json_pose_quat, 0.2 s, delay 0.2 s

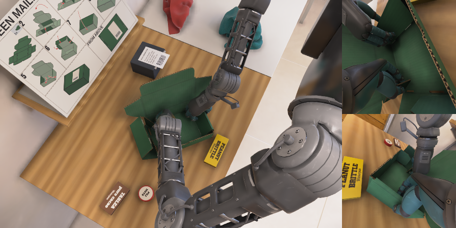R 337 6 42, 0 -13 -99, 64 76 -10, 24, tips 15 27 124, 20 65 124, 4 66 124, -13 63 121. L 472 126 39, 61 22 -77, 10 93 34, 0, tips 16 -37 124, 28 -52 125, 6 -50 124, -10 -43 56. Base. Camera 161 483 1138, 23 -36 -91, -88 -47 -4
{"right": {"position": [0.337, 0.006, 0.042], "rotation": [0.023, 0.340, 0.938, -0.059], "gripper": 0.024, "thumb": [0.015, 0.027, 0.124], "index": [0.020, 0.065, 0.124], "middle": [0.004, 0.066, 0.124], "ring": [-0.013, 0.063, 0.121]}, "left": {"position": [0.472, 0.126, 0.039], "rotation": [0.308, 0.101, 0.934, 0.151], "gripper": 0.000, "thumb": [0.016, -0.037, 0.124], "index": [0.028, -0.052, 0.125], "middle": [0.006, -0.050, 0.124], "ring": [-0.010, -0.043, 0.056]}, "base": [0.000, 0.000, 0.000]}

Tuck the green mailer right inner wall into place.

{"right": {"position": [0.337, 0.004, 0.039], "rotation": [0.023, 0.344, 0.937, -0.063], "gripper": 0.009, "thumb": [0.019, 0.058, 0.112], "index": [0.020, 0.049, 0.119], "middle": [0.004, 0.059, 0.122], "ring": [-0.012, 0.060, 0.120]}, "left": {"position": [0.466, 0.127, 0.033], "rotation": [0.300, 0.105, 0.935, 0.157], "thumb": [0.019, -0.068, 0.108], "index": [0.019, -0.034, 0.115], "middle": [0.005, -0.047, 0.122]}}
